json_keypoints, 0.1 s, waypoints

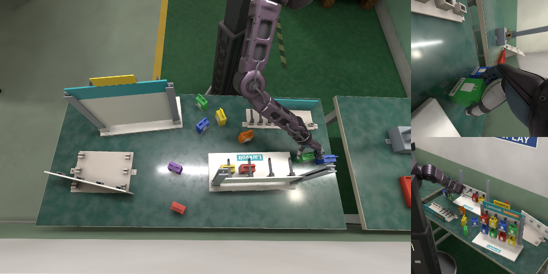R 535 -173 55, 51 -27 -82, 46 89 -1, 65, tips 12 1 105, 18 78 106, 3 78 105, -11 78 102, -23 79 90. Base. Camera 434 -696 920, -25 24 -94, 60 80 4
{"arm": {"points": [474.4, -140.9, 153.4, 516.0, -210.9, 55.6, 554.9, -135.8, 55.0], "thumb": [12.4, 0.6, 104.7], "index": [17.8, 77.7, 105.5], "middle": [3.2, 78.0, 105.3], "ring": [-10.6, 78.2, 101.9], "little": [-23.3, 79.1, 90.2]}, "base": [0.0, 0.0, 0.000]}

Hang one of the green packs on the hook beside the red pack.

{"arm": {"points": [475.2, -140.9, 153.8, 518.9, -204.6, 55.4, 552.1, -142.0, 55.1], "thumb": [12.5, 7.5, 104.7], "index": [17.8, 70.5, 105.5], "middle": [3.2, 69.1, 105.3], "ring": [-10.5, 68.5, 101.9], "little": [-23.3, 70.1, 91.4]}, "base": [0.0, -1.0, 0.000]}
